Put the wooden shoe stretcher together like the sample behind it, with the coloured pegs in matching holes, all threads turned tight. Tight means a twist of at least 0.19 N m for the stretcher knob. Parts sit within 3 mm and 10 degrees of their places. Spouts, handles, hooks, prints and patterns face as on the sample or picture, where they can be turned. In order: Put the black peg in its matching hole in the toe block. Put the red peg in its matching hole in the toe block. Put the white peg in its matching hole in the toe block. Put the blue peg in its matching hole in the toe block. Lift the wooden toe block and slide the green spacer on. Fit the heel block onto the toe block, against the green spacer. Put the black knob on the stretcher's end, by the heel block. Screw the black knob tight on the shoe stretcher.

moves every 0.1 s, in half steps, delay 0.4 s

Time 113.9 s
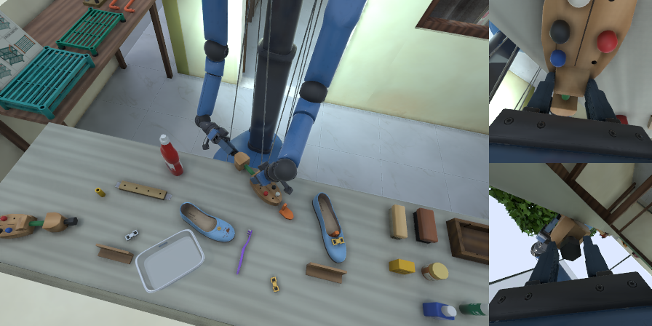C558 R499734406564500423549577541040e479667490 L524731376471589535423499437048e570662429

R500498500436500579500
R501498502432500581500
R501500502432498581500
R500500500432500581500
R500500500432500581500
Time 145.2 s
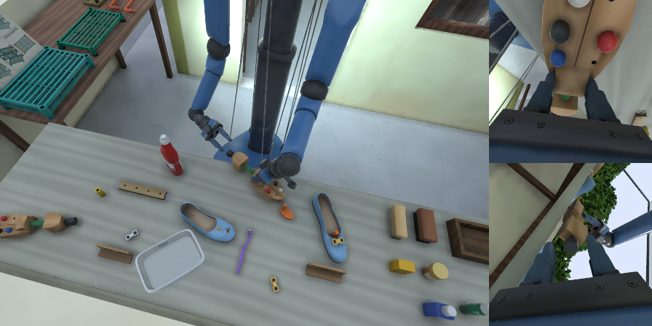C558 R491735416565500424558436549050e481667493 L525726376466589530434500425048e572663432

L502504499500472500500
L502510499500476500500
L500518500500486500500
L500520500
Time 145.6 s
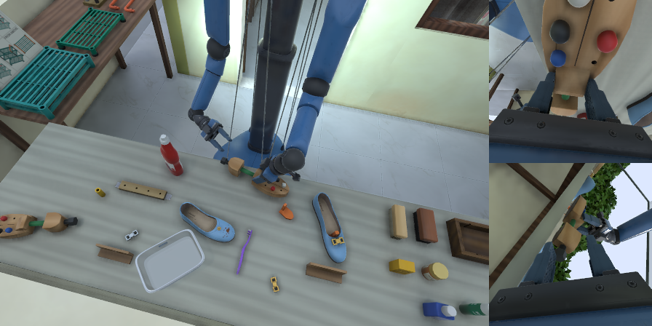C558 R491735416565500424558436549050e481667493 L525726375460589520456500410048e575665438

L501510502
L501500502500500500500
hold
R501498502
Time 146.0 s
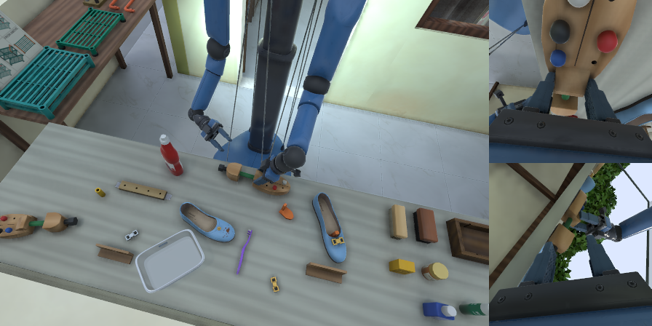C558 R491735416565500424558436549050e481667493 L525730375457589513470500405048e576666442

hold
hold
L500502500500500500522
hold
